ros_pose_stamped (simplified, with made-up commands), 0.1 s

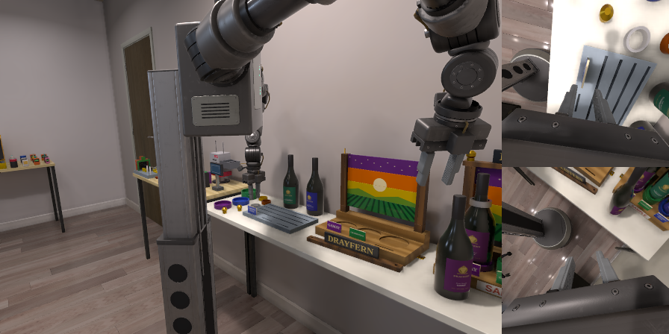R 505 -293 391, -4 34 -94, 99 10 0, 40. L 56 517 113, 0 0 -100, 70 72 0, 30. Base. Camera 215 -918 542, -12 97 -19, 99 11 -4
right_pose: {position: {x: 0.5053, y: -0.2925, z: 0.3911}, orientation: {x: -0.660, y: -0.731, z: -0.116, w: 0.128}}
right_gripper: {position: 0.0404}
left_pose: {position: {x: 0.0555, y: 0.5165, z: 0.1125}, orientation: {x: 0.376, y: 0.926, z: 0.000, w: 0.000}}
left_gripper: {position: 0.0302}
base: {forward: 0.0000, left: 0.0000, turn_left: 0.000}

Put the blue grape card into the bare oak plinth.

right_pose: {position: {x: 0.5057, y: -0.2926, z: 0.3909}, orientation: {x: -0.660, y: -0.731, z: -0.116, w: 0.128}}
left_pose: {position: {x: 0.0421, y: 0.5254, z: 0.0974}, orientation: {x: 0.376, y: 0.927, z: 0.000, w: 0.001}}
